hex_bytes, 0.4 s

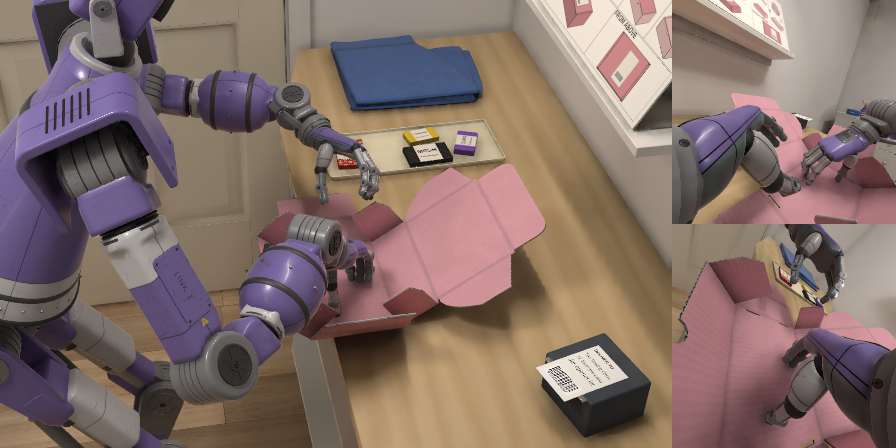R 19 1256 1429, 14 99 -4, 34 -1 94, 75, tips 14 1 124, 20 93 125, 4 90 125, -13 91 122. L 17 1163 1585, 2 56 -83, -91 35 21, 60, tips 15 -9 124, 22 -85 125, 4 -84 126, -12 -85 121. Base. Camera 2023, 0 61 79, 100 0 0

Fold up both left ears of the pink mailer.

80080080080080080060F80C85F8097FF7C87F98007E98008008008008146B7853905A1957160C800800800800800800800800800800800800800800800
